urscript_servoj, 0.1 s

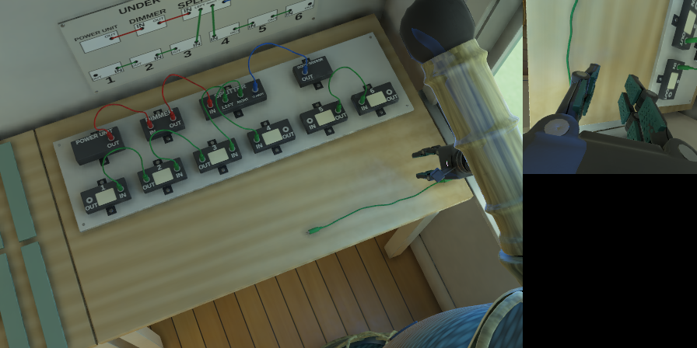R joints 114 2 -28 135 -46 58 136, 499 -382 93, 44 16 -88, 88 -29 38, 41. Torso joints 773. Camera 224 287 1571, 30 -19 -94, -53 -85 0
servoj([1.9836, 0.0272, -0.4974, 2.3520, -0.8080, 1.0124, 2.3757])
rq_move(163)
set_torso([0.773])

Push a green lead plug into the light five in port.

servoj([2.0000, -0.0494, -0.5141, 2.3163, -0.9681, 0.7168, 2.5170])
